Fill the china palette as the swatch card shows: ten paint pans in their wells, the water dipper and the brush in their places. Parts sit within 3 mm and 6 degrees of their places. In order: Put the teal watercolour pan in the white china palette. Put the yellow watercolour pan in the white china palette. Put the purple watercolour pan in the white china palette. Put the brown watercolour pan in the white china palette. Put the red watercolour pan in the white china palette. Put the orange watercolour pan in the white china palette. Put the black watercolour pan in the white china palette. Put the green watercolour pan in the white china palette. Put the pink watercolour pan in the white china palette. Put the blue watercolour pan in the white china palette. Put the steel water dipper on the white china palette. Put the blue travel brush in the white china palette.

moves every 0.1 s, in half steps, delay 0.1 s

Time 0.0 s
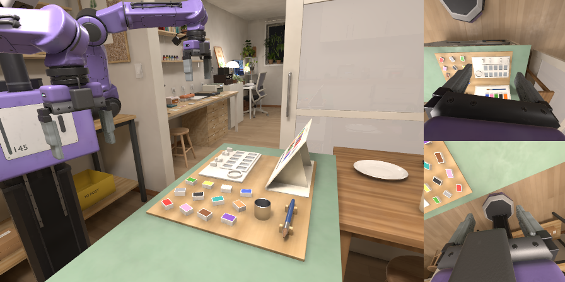C518 R434536362500600500439500421094e352479342 L488510470500600500561500579094e407464449

hold
B500500495
B500500483
B500500467
R498500496 L499498494 B500500451
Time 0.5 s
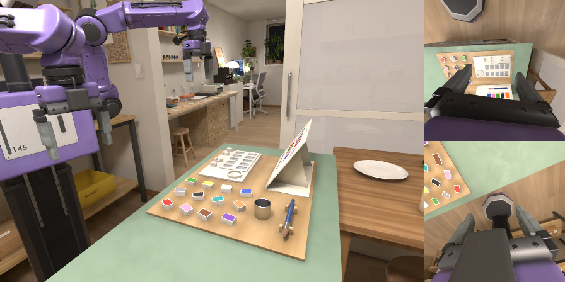C518 R430536359500600500435500424094e348479341 L489510464500600500565500576094e407464446

B500500439
B500500431
R498500498 L498500498 B500500428
B500500429
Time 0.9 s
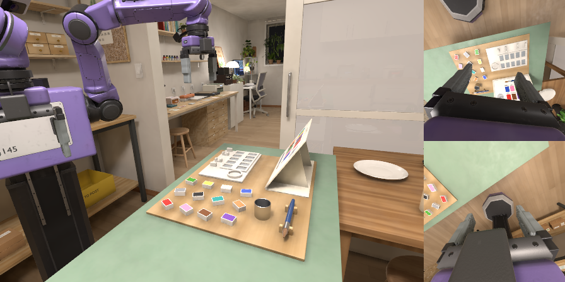C518 R413536342500600500422500438094e329479341 L491509434500600500578500562094e407464433

B500500435
B500500446
B500500459
B500500475
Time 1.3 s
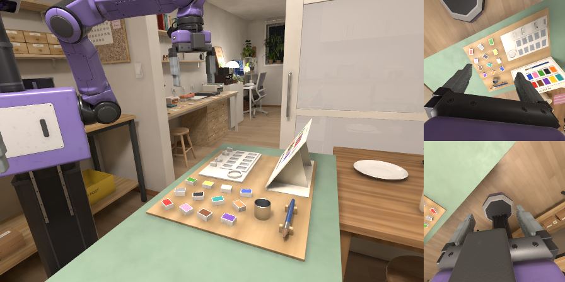C518 R395536331500600500413500451094e312479344 L487509409500600500587500549094e405464422

L502500504 B502500492
R504500504 L503500506 B509500511
R504500502 B521501530
R508502499 L506502501 B534501547
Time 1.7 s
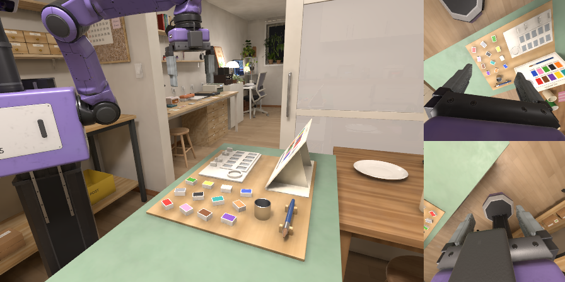C518 R399536330501600500414500450094e316479340 L489509410501600500586500550094e407464420

B544502559
B550503566
L504502500 B551503569
B548503563
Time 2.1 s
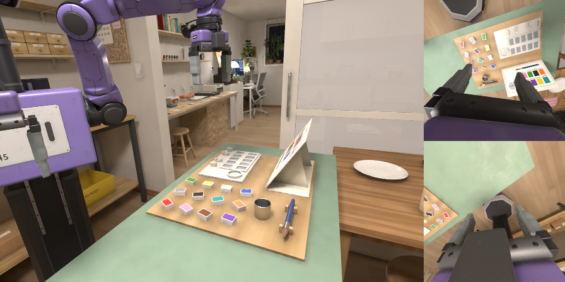C518 R430537326500600500424500435094e346480322 L505510421500600500576500565094e421464416

B540502553
B529501538
L494498501 B515501519
R492496501 L492496499
